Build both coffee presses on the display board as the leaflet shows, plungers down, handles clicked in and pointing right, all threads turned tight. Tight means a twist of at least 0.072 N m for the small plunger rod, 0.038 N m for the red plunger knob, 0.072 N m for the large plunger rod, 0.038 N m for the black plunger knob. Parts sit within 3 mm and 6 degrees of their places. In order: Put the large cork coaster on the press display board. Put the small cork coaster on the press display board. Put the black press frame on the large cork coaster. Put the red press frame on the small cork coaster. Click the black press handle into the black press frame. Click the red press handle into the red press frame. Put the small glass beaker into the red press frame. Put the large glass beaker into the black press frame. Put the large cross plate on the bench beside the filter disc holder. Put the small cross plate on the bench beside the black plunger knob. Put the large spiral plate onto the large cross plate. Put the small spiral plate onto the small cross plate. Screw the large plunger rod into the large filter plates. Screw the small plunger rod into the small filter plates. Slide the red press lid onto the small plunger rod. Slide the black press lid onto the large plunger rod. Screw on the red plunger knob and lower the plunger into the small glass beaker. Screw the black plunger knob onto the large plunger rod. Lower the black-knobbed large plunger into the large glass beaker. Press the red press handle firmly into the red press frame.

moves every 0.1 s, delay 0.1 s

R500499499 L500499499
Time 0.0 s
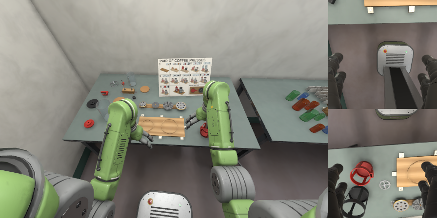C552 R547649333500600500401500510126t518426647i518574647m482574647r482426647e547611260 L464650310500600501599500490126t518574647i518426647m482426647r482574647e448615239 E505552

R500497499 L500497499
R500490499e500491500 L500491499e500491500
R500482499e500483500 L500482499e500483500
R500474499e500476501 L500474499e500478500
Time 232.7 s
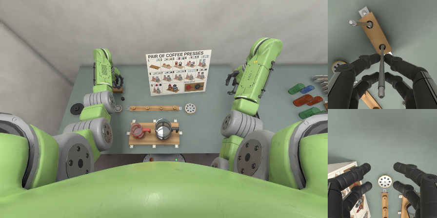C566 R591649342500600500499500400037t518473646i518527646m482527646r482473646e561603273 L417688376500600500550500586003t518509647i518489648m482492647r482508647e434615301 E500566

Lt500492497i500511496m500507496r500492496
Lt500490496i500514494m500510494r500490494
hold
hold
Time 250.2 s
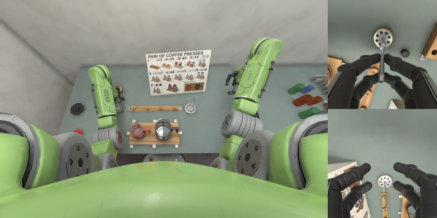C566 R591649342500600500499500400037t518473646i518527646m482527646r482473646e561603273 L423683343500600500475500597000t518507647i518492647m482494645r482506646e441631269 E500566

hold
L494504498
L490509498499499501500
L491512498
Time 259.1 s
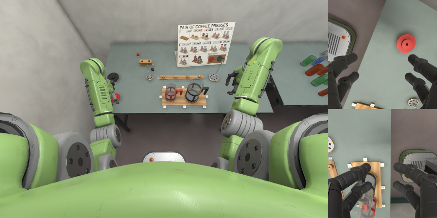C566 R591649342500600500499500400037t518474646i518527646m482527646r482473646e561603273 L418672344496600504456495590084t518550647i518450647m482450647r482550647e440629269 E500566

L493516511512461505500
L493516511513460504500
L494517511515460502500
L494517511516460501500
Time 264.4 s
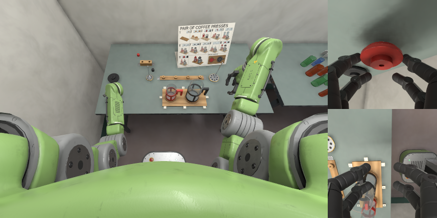C566 R591648343499600501499501400037t518474646i518527646m482527646r482473646e559603276 L404699366459581541429500430064t518539647i518458647m482472646r482527646e443640266 E500566

L496505506499500499500t500491499i500514499m500503499r500497499 B545520499
Lt500488498i500519497m500509498r500491498 B544519499
Lt500486498i500522496m500512497r500489497 B536516499
Lt500487498i500519497m500507499r500494499 B524511499
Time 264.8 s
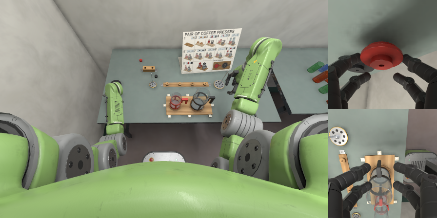C567 R591649342500600500499500400037t518474646i518527646m482527646r482473646e562603272 L405701365460582540429499430064t518539647i518459647m482473645r482526645e444640263 E500566

Lt500490499i500515498m500499501r500501501 B510505499
Lt500492499i500512499m500493502r500506502
Lt500493499i500510499m500492501r500508501
Lt500494499i500508499m500493501r500507501
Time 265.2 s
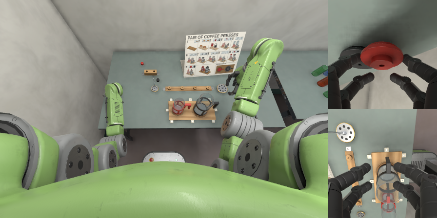C567 R592648340500600500499500400037t518474646i518527646m482527646r482473646e561603270 L405700363460582541429500430064t518539647i518459647m482477645r482523645e445640261 E500566

Lm500495501r500505501
Lt500493499i500510499m500499500r500501500
Lt500490499i500516498m500505499r500494499
Lt500488498i500519497m500509498r500491498
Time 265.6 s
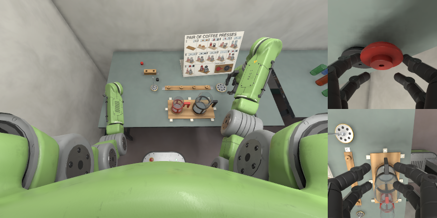C566 R591649343500600500499500400037t518474646i518527646m482527646r482473646e560603274 L404700366459582541429500430065t518539646i518458647m482470646r482529646e443640265 E500566

hold
Lt500490499i500515498m500501500r500499500
Lt500492499i500512499m500496501r500504501
L508495502500502500500t500493499i500510499m500493501r500507501
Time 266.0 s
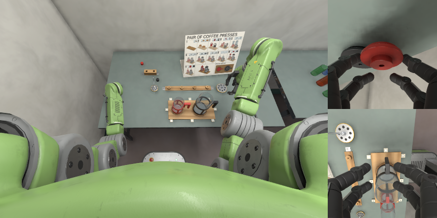C566 R591649342500600500499500400037t518474646i518527646m482527646r482473646e561603273 L404700365460582541429500430064t518539646i518459647m482478644r482522644e444640263 E500566

L522488508499504500500t500494499i500509499m500493501r500507501
L537479512499507499500t500495500i500508500
L549471514499510499500t500493499i500510499m500499500r500501500
L556467515500512499500t500489499i500516498m500506499r500495499
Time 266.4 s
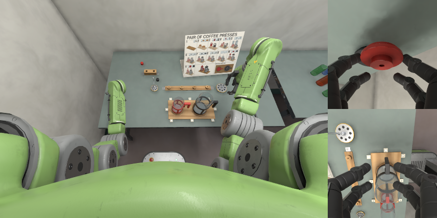C566 R591649342500600500499500400037t518474646i518527646m482527646r482473646e561603273 L413695368462582542425499434065t518539646i518458647m482471646r482529646e445640264 E500566

L558466515500512499500t500485498i500521497m500511498r500489498
L558467515500512499500i500522497m500510498r500490498
L557466517500512499500t500489498i500518497m500503499r500497499
L557467518500512499500t500491499i500514499m500496501r500504501
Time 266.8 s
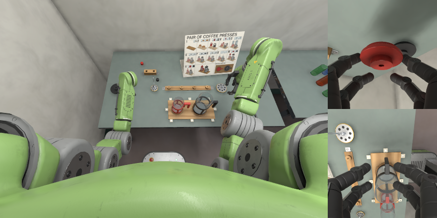C566 R591649342500600500499500400037t518474646i518527646m482527646r482473646e560603273 L436682374470583547415500447063t518538647i518459647m482479644r482521644e449638268 E500566

L557467517500512499500t500493499i500512499m500492502r500507502
L557467516501512500500t500494500i500510500m500492502r500508502
L557467515501512500500t500495499i500509499m500494501r500506501
L551469513501510500500t500495500i500508500m500495501r500505501
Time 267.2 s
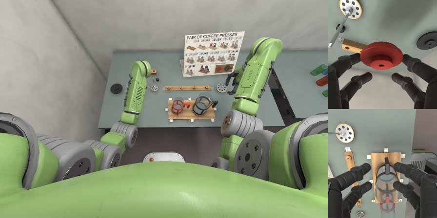C566 R591649342500600500499500400037t518474646i518527646m482527646r482473646e560603273 L460669381478583552408500462064t518538647i518458647m482473646r482526646e456634275 E500566

L542475511501509500500t500494499i500509499m500498500r500502500
L528483508501506500500t500491499i500515498m500504499r500496499
L512492503t500487498i500520497m500510498r500490498
L501497500500501499500t500486498i500520497m500510498r500490498
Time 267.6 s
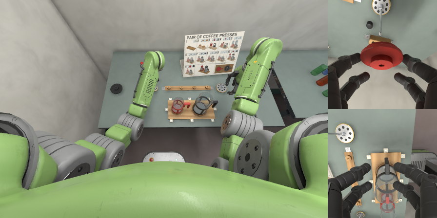C566 R591649342500600500499500400037t518474646i518527646m482527646r482473646e560603273 L478659386484582556404499474064t518539647i518458647m482471646r482529646e462629282 E500566

Lt500488498i500518498m500505499r500495499
Lt500491499i500514499m500498501r500503501
L498508499t500493499i500510499m500493501r500508501
L497523499t500494499i500509499m500492501r500508501
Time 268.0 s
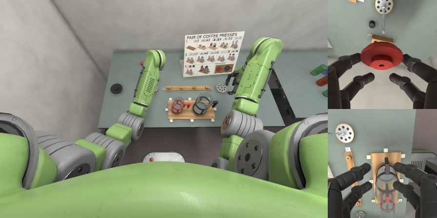C566 R591649342500600500499500400037t518474646i518527646m482527646r482473646e560603273 L479658387485582556403500474064t518538647i518459647m482478644r482521644e462629282 E500566

L496533499t500495499i500508499m500493501r500507501
L496533499t500495500m500495501
L498524499t500492499i500513499m500502500r500498500
L498512498t500488498i500518497m500509498r500491498
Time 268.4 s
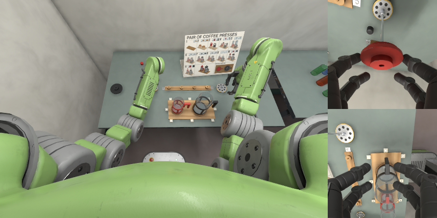C566 R591649342500600500499500400037t518474646i518527646m482527646r482473646e560603273 L478669387485582555403500474065t518539647i518458647m482470646r482530646e461631280 E500566

Lt500485497i500522496m500513497r500487497
Lt500486498i500520497m500508498r500492498
Lt500489498i500516498m500499500r500501500
L500499499t500492499i500513499m500493502r500506502
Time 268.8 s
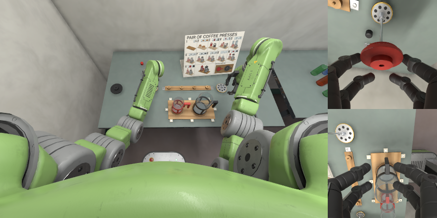C566 R591649342500600500499500400037t518474646i518527646m482527646r482473646e560603273 L477673387485582556403500474063t518538647i518459646m482480644r482519644e461632279 E500566

Lt500493499i500511499m500492502r500508502
L499499500t500494500i500509500m500493502r500507502
L499499500t500495500i500508500m500494501r500506501
hold
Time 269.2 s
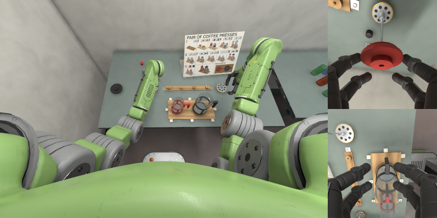C566 R591649342500600500499500400037t518474646i518527646m482527646r482473646e560603273 L478673387485582556403500474064t518539647i518458647m482473646r482527646e461632280 E500566

Lt500493499i500512499m500501500r500499500
Lt500489498i500517497m500507498r500493498
Lt500485497i500522496m500512497r500488497
L500499498t500486498i500520497m500509498r500492498
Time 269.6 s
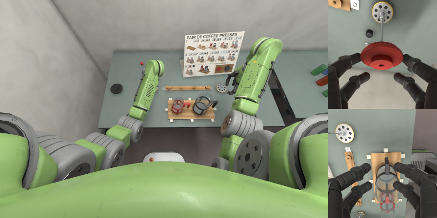C566 R591649342500600500499500400037t518474646i518527646m482527646r482473646e560603273 L478672387485582556403500474064t518539647i518459647m482472646r482527646e461632280 E500566

L500500498t500489499i500516498m500501500r500499500
L500503498t500492499i500513499m500494502r500506502
L500506499t500493499i500510499m500492502r500508502
L500508499t500494499i500509499m500493501r500507501
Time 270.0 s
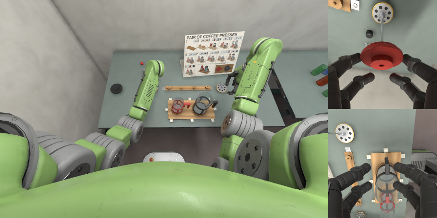C566 R591649342500600500499500400037t518474646i518527646m482527646r482473646e560603273 L478673387485582556403500474064t518539647i518459647m482477645r482522645e461632279 E500566

L499507499i500508500m500494501r500505501
Lt500495499i500508499r500504500
L499501499t500491499i500513498m500502499r500498499
L499500499t500488498i500519497m500509498r500491498
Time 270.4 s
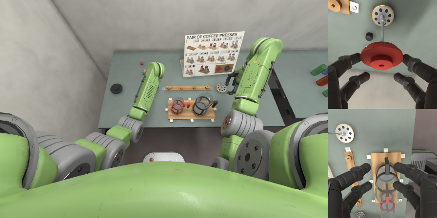C566 R591649342500600500499500400037t518474646i518527646m482527646r482473646e560603273 L478676387485582556403500474065t518539647i518458647m482470646r482530646e461632279 E500566

Lt500485498i500521497m500512497r500488498
Lt500486498i500520497m500508498r500492498
Lt500489499i500516498m500500501r500500501
Lt500491499i500513499m500494502r500506502
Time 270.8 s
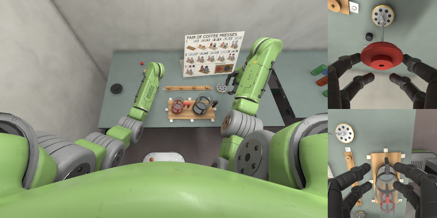C566 R591649342500600500499500400037t518474646i518527646m482527646r482473646e560603273 L478676387485582556403500474063t518538647i518459647m482480644r482520644e461632279 E500566

L498499499t500493499i500511499m500492502r500508502
Lt500494499i500509499m500493501r500507501
Lt500495500i500508500m500494501r500506501
Li500507500r500505501
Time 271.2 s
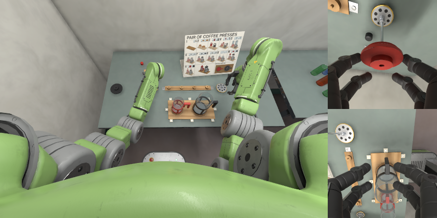C566 R591649342500600500499500400037t518474646i518527646m482527646r482473646e560603273 L478676387485582556403500474064t518539647i518459647m482473646r482526646e461632279 E500566

Lt500492500i500511499m500501500r500499500
L499506498t500489498i500517497m500507498r500493498
L499518498t500487498i500520497m500510498r500490498
L499529499t500489498i500517498m500505499r500494499
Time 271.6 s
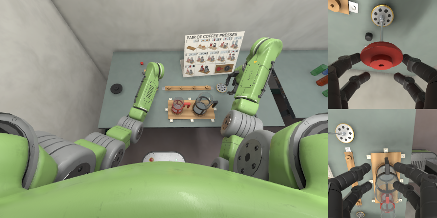C566 R591649342500600500499500400037t518474646i518527646m482527646r482473646e560603273 L478677387485582556403500474064t518538647i518459647m482472646r482527646e461633279 E500566

L500534499t500491498i500513498m500499500r500501500
L499537499t500493499i500511499m500494501r500506501
L499536499t500494499i500509499m500493501r500507501
L499531498t500495500i500508499m500494501r500506501
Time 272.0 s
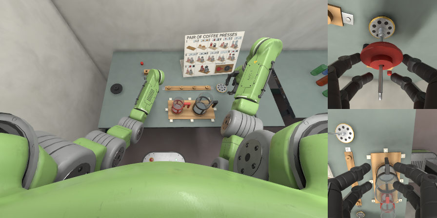C566 R591649342500600500499500400037t518474646i518527646m482527646r482473646e560603273 L478690387485582555403500474064t518538647i518458647m482475645r482524645e461633279 E500566

L500521498m500496501r500504501
L500512498t500498500i500504500m500499500r500501500
L499504499t500500499i500500501m500503499r500497499
Li500499500m500502499r500498499
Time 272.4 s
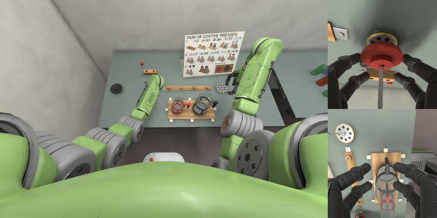C566 R591649342500600500499500400037t518474646i518527646m482527646r482473646e560603273 L478700386485582555403500474065t518539647i518458647m482470646r482530646e461633280 E500566

Lt500501500i500498500m500500499r500500499
Lt500502500m500498500r500502500
Lt500503501i500498500m500497501r500503501
Lt500508500i500492500m500486501r500514501
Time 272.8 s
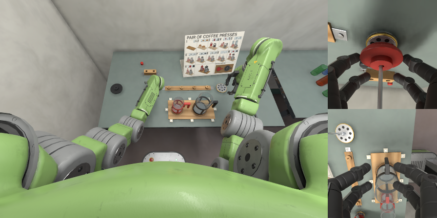C566 R591649342500600500499500400037t518474646i518527646m482527646r482473646e560603273 L478701387485582556403500474069t518541646i518456647m482471645r482529645e461633280 E500566

Lt500511500i500488500m500480501r500520501
Lt500507500i500492500r500517501
Li500498500r500510500
Li500502500m500496500
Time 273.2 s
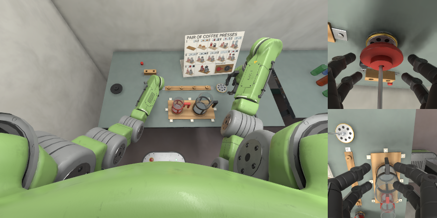C566 R591649342500600500499500400037t518474646i518527646m482527646r482473646e560603273 L478701386485582556403500474089t518551647i518446647m482453646r482546647e461633280 E500566

Li500503500r500502500
hold
hold
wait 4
L501492494
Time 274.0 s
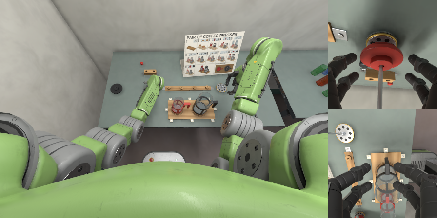C566 R591649342500600500499500400037t518474646i518527646m482527646r482473646e560603273 L478701387485582556403500474086t518551647i518449647m482450646r482550647e461633280 E500566

L503481486
L505470479
L505464475
L500462479500499501500t500505500i500495500m500494500r500506500
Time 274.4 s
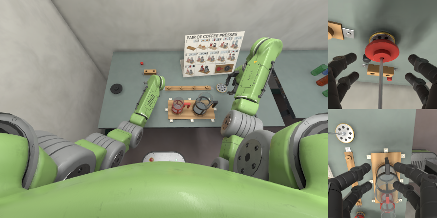C566 R591649342500600500499500400037t518474646i518527646m482527646r482473646e560603273 L479692380486582556403500474086t518551647i518449647m482450646r482550647e460635275 E500566

L488463489500497501500t500511500i500489500m500488500r500512500
L477466498499495500500m500489500
L471466502499494499500t500506500
L472470502499494500500
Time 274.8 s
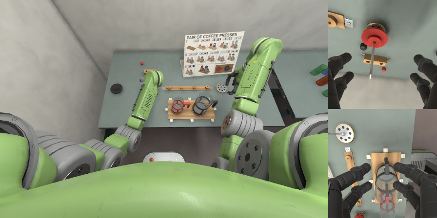C566 R591649342499600500499500400037t518474646i518527646m482527646r482473646e560603273 L474678377483582555404500470106t518561647i518439647m482439647r482561647e458636271 E500566

L474477501499494500500
L476486500499495500500
L477494500500495500500
L471504500500494500500
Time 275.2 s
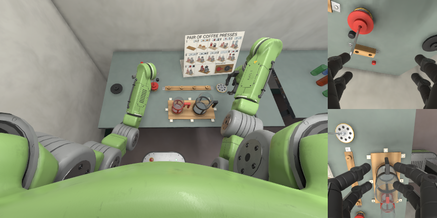C566 R591649342500600500499500400037t518474646i518527646m482527646r482473646e560603273 L464670377480583552407500463108t518562647i518438647m482438647r482562647e456635272 E500566

L460514501500491500500
L450522502499489500500
L444526502500488501500
L442526502500488501500
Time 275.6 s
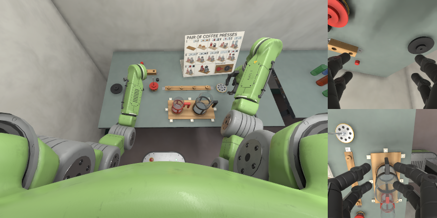C566 R591649342500600500499500400037t518474646i518527646m482527646r482473646e560603273 L447676379473583549412500452108t518562647i518438647m482438647r482562647e452636272 E500566

L442528501500488501500
L443527501501488501500
L443528501501488501500
L448524501501489501500
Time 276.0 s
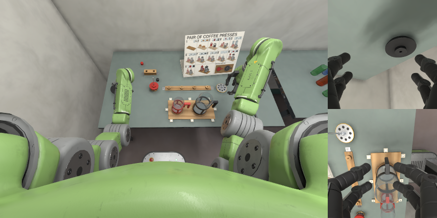C566 R591649342500600500499500400037t518474646i518527646m482527646r482473646e561603273 L423688379465583543422499438108t518562647i518438647m482438647r482562647e447636274 E500566

L458519501501491501500
L472513500501494501500
hold
hold
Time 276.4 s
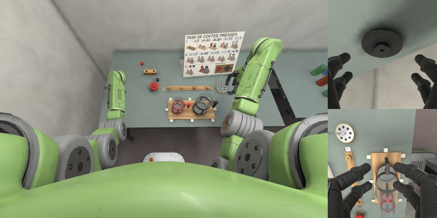C566 R591649342500600500499500400037t518474646i518527646m482527646r482473646e561603273 L407695380459582540429499429108t518562647i518438647m482438647r482562647e443635278 E500566

L501498499
hold
hold
hold
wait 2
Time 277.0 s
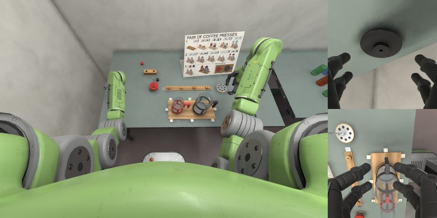C566 R591649342500600500499500400037t518474646i518527646m482527646r482473646e561603273 L407695380459582540429499429108t518562647i518438647m482438647r482562647e443635279 E500566

L497508504501500499500
L494517508
L491524510
L491524509
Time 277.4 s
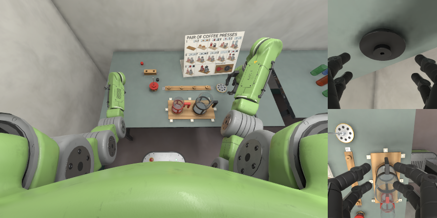C566 R591649342500600500499500400037t518474646i518527646m482527646r482473646e560603273 L406700383459582540429500429108t518562647i518438647m482438647r482562647e442634281 E500566

L494519506
L497512502
hold
L500500498
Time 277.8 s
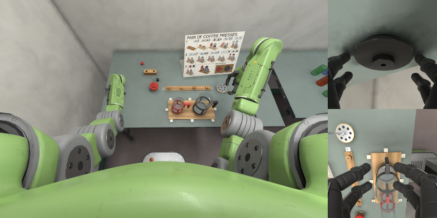C566 R591649342500600500499500400037t518474646i518527646m482527646r482473646e561603273 L404707385459582540429500429108t518562647i518438647m482438647r482562647e441631287 E500566

hold
Lt500496500i500502500m500503500r500498500
Lt500490500i500507500m500508500r500492500
Lt500488500i500511500m500512500r500489500
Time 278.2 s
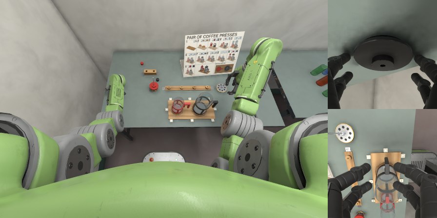C566 R591649342500600500499500400037t518474646i518527646m482527646r482473646e561603273 L404707385460582541429500429105t518560647i518439647m482439647r482561647e440631287 E500566

Li500511500m500512500r500489500
L500499499t500495500i500504500m500505500r500496500
Lt500508500i500498500m500503500r500496500
Lt500503500i500507500m500506500r500495500
Lt500494500i500517500m500515499r500485499
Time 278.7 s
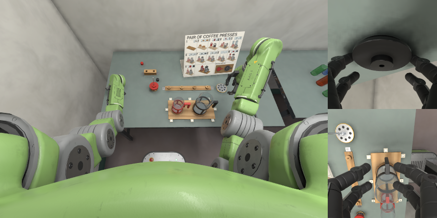C566 R591649342500600500499500400037t518474646i518527646m482527646r482473646e561603273 L404707385460582541429500429091t518553647i518446647m482451647r482550647e440631287 E500566

Lt500485500i500523499m500520499r500480499
Lt500485500i500520499m500516499
Lt500484500i500521499m500511499r500490499
Lt500488500i500517499m500501500r500499500
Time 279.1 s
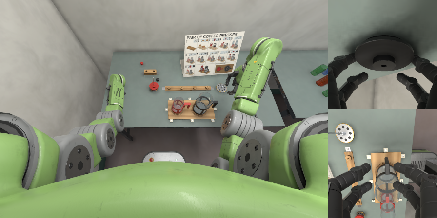C566 R591649342500600500499500400037t518474646i518527646m482527646r482473646e561603273 L404707385460582541429500429087t518554647i518451647m482469646r482532646e440631287 E500566

Lt500490500i500514499m500495500r500505500
Lt500492500i500511500m500492501r500507501
Lt500494500i500510500m500493501r500507501
L500498499t500495500i500509500m500494501r500506501
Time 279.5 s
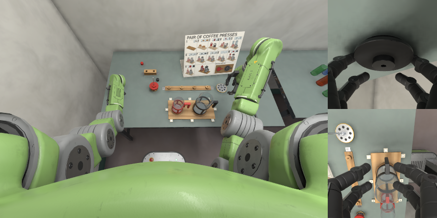C566 R591649342500600500499500400037t518474646i518527646m482527646r482473646e561603273 L404707385460582541429500429087t518553647i518450647m482468646r482533646e440631287 E500566

L500493499i500508500m500495500r500505500
L500486499t500495500r500504500
L500476499i500507500
L500467499m500498500
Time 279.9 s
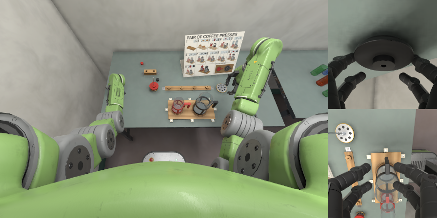C566 R591649342500600500499500400037t518474646i518527646m482527646r482473646e561603273 L404705385460582541429500429088t518554646i518450647m482462646r482539647e441631286 E500566

L500456500r500501500
L500451500t500496501r500501500
L500456499i500507500
L500467499500500500500
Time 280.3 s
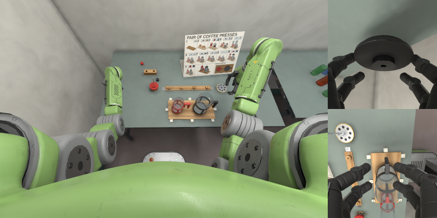C566 R591649342500600500499500400037t518474646i518527646m482527646r482473646e561603273 L404689385460582541429501429088t518554646i518449646m482460646r482541647e441632283 E500566

L499481499r500501500
hold
hold
hold
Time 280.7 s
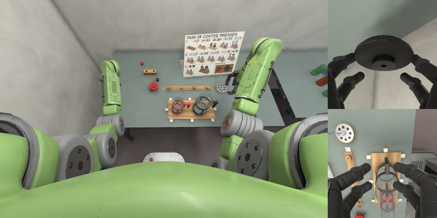C566 R591649342500600500499500400037t518474646i518527646m482527646r482473646e561603273 L404680385460582541429500429088t518554647i518450646m482460646r482541647e441632283 E500566

hold
B502495500
B506486500
B510474501
B513463501
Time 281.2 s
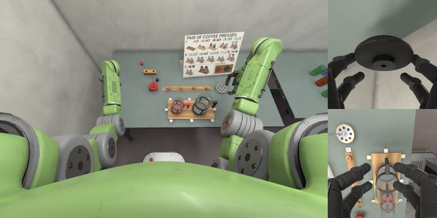C566 R592648342500600500499500400037t518474646i518527646m482527646r482473646e563603274 L405680385460582541429501429088t518554647i518450646m482460646r482542647e443632284 E500566

B516454501
B518447500
B520442501
B522439501
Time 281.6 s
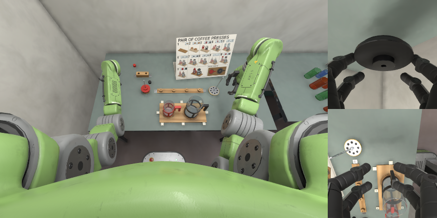C566 R592649342500600500499500400037t518474646i518527646m482527646r482473646e562603273 L405680385460582541429500429088t518554647i518450646m482460646r482542647e442631283 E500566

B523438502
B522437501
B521439501
B520443501
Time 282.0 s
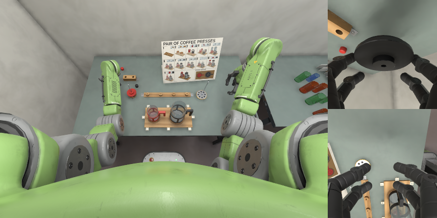C566 R591649342500600500499500400037t518474646i518527646m482527646r482473646e561603273 L404680385460582541429500429088t518554647i518450646m482460646r482542647e441632283 E500566

B518450501
B515458501
B512467500
B508477500
